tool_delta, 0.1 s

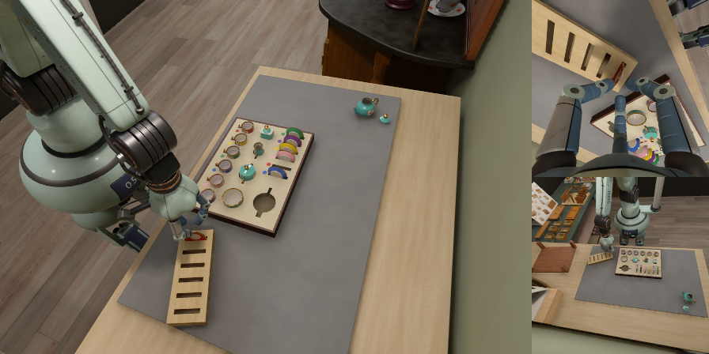R -216 590 323, 0 100 -4, 0 4 100, 22, tips 0 -19 146, 16 9 147, -17 9 147. Base. Camera 682, -7 80 60, 100 8 0

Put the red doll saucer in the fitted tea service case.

R500500500501500500499t500500500i501500500m500500500 B500500500
